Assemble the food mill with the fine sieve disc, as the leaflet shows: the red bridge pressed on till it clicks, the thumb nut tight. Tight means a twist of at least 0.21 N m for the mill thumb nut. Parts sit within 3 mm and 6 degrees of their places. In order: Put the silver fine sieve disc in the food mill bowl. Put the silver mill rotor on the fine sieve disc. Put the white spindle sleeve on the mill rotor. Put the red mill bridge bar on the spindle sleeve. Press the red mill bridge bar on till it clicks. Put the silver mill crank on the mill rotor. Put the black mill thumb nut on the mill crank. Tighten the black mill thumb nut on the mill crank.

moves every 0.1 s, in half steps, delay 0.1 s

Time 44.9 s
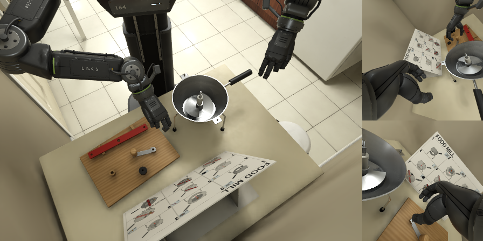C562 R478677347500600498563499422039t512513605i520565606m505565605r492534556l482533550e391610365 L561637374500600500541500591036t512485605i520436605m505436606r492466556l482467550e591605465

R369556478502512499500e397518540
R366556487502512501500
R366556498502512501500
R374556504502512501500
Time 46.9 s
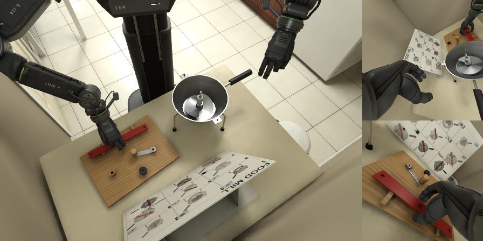C562 R441706346500600500552500415039t512513605i520565606m505565605r492534556l482533550e365623380 L561637374500600500541500591036t512485605i520436605m505436606r492466556l482467550e591605465

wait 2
Rt500504499i500496499m500497500
Rt500506499i500494499m500495500
Rt500505500i500494500
Rt500504500i500496500m500495500
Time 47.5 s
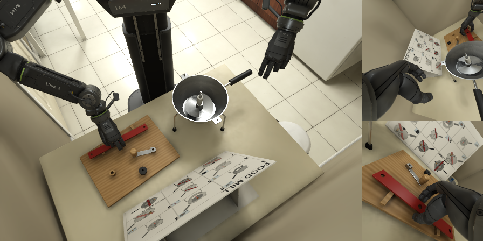C562 R441706345500600500552500415033t513516604i520561605m505562605r492534556l482533550e365623380 L561637374500600500541500591036t512485605i520436605m505436606r492466556l482467550e591605465

Rt500503500i500496500m500495500
Rt500504500i500495500m500495500
Rt500504500m500495500
Rt500501500i499500500m500499500
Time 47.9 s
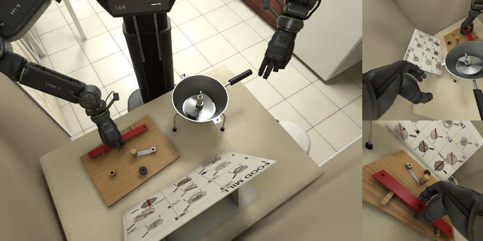C562 R441706345500600500552500415024t513520605i520556605m505556605r492534556l482533550e365623380 L561637374500600500541500591036t512485605i520436605m505436606r492466556l482467550e591605465

Rt501506499i499499499m500498499r500500499l500500499
Rt501511497i499496498m500496498r500500497l500500498
R499496502500498500500t501512497i500495499l501500498
R501478502500492500500t501512497i500494499m500494498l501500498
R507454504500484500500i499493499r500500498l501501498
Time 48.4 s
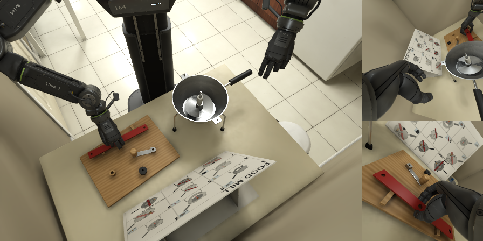C562 R441706345500600500552500415022t513522604i520556605m506556605r492534554l482533548e365623380 L561637374500600500541500591036t512485605i520436605m505436606r492466556l482467550e591605465

R522430510500472500500m499493498r500500498l500500498
R537416517500462500500r500500498l500500498
R554412523501454498500e518426474
R565414529500450500500m500494498r500500498l500500498e532424467
